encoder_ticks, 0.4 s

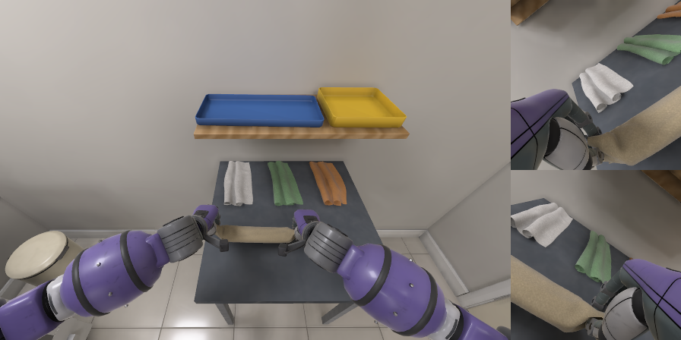R joints 30 37 -48 119 -1 -75 60, 413 -127 81, 7 0 -100, 100 -5 7, 0, tips 17 45 121, 21 59 125, 4 57 124, -13 53 122. L joints 39 42 -57 117 5 -70 62, 428 125 80, 7 0 -100, -100 5 -7, 0, tips 15 -47 121, 22 -58 126, 4 -53 123, -12 -51 122. Torso joints 495. Base. Head 0 45. Camera 132 0 631, 71 0 -70, 0 -100 0
2389,2473,1499,3407,2038,1192,2735,0,17,45,121,21,59,125,4,57,124,-13,53,122,2492,2524,1401,3376,2104,1250,2755,0,15,-47,121,22,-58,126,4,-53,123,-12,-51,122,495,0,0,2048,2047,2557

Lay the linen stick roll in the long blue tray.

2439,2482,1510,3429,2072,1170,2716,0,18,56,116,20,46,120,5,54,122,-13,54,122,2535,2519,1414,3399,2121,1209,2749,0,18,-60,115,20,-43,120,4,-51,123,-12,-51,122,496,0,0,2048,2048,2556
